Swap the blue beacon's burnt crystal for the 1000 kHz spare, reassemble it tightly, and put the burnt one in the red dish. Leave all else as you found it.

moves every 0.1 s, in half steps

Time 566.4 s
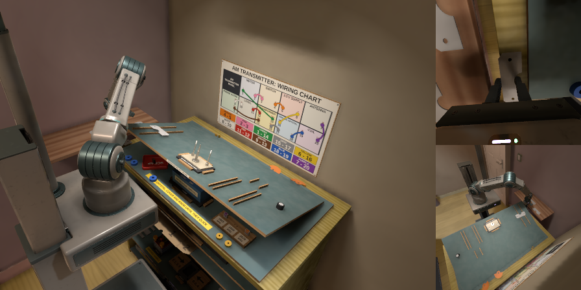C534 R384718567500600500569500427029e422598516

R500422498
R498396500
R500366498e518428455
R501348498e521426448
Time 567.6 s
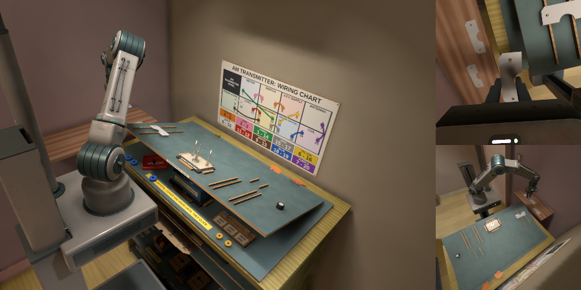C534 R393666567502600496553496415029e428572497

R635530497482590494500
R649534498480600494500e552522510
R656538498479606499500
R653542497478604503500
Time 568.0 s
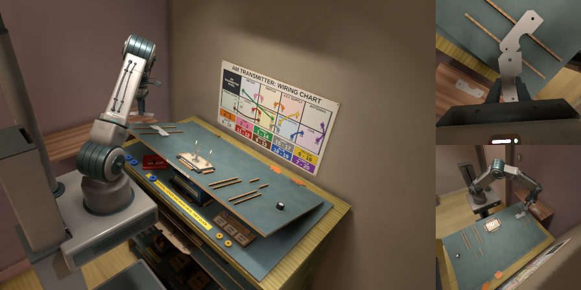C534 R422673566498598482487482402029e438576498

R639542498481596507500
R619540501485584506500
R588540500489562505500
R559538498493542504500
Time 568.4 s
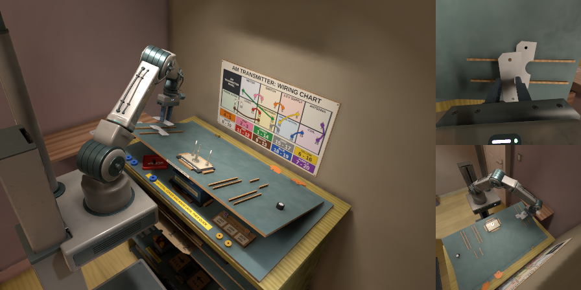C534 R447681566481595477436470429029e451585501

R526534496497520503500
R503530495
R495518495502500500500
R498506499
